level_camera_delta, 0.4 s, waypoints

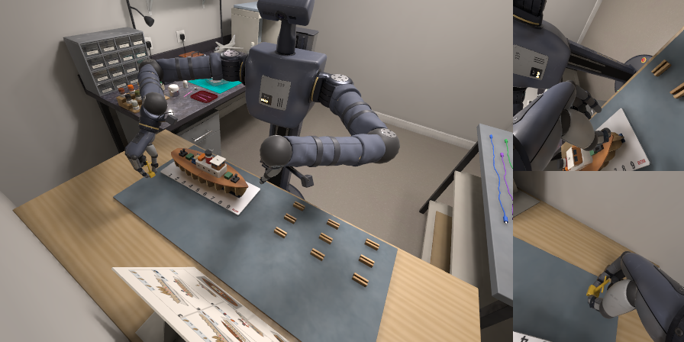R -325 547 570, 13 98 -13, -60 -2 -80, 5, tips 15 31 124, 16 59 125, 7 44 67, -10 41 58, -21 40 54. L 61 510 534, -34 93 17, -50 -3 -86, 18, tips 15 -24 124, 15 -70 126, 7 -43 74, -10 -40 66, -22 -40 60. Base. Camera 671, 4 67 74, 100 -6 0

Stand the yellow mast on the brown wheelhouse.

R603443522502498500495t501514496i502487496m500500497r499501497l500501498 L500500500500500500501t500500500i500500500m500500500r500500500l500500500 B500500500
